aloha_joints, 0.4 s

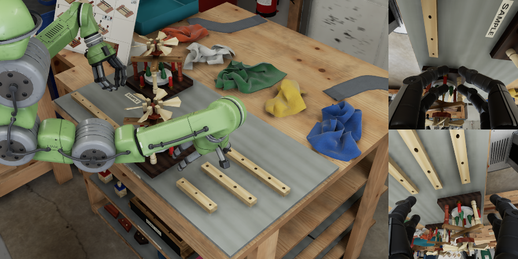R joints 35 -18 78 46 148 150 -72, 454 -318 1023, 13 48 -87, -97 26 0, 124, tips 19 -70 147, 18 70 147, -18 70 146, -18 -70 146. L joints 10 -21 78 47 163 132 -45, 491 142 1008, 4 -50 -86, 100 9 0, 14, tips 18 15 146, 18 -15 147, -18 -15 147, -18 15 146. Torso joints 820. Base. Camera -177 -999 1885, 51 57 -64, 73 -68 -2
[0.174, -0.367, 1.355, 0.827, 2.843, 2.302, -0.790, 0.11, 0.018, 0.015, 0.146, 0.018, -0.015, 0.147, -0.018, -0.015, 0.147, -0.018, 0.015, 0.146, 0.616, -0.307, 1.354, 0.800, 2.591, 2.626, -1.254, 0.99, 0.019, -0.070, 0.147, 0.018, 0.070, 0.147, -0.018, 0.070, 0.146, -0.018, -0.070, 0.146, 0.820, 0.000, 0.000, 0.000]

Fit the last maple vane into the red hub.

[0.171, -0.364, 1.351, 0.827, 2.845, 2.298, -0.785, 0.11, 0.018, 0.015, 0.146, 0.018, -0.015, 0.147, -0.018, -0.015, 0.146, -0.018, 0.015, 0.147, 0.616, -0.307, 1.354, 0.800, 2.591, 2.626, -1.254, 0.99, 0.019, -0.071, 0.147, 0.018, 0.070, 0.146, -0.018, 0.070, 0.146, -0.018, -0.070, 0.146, 0.820, 0.000, 0.000, 0.000]
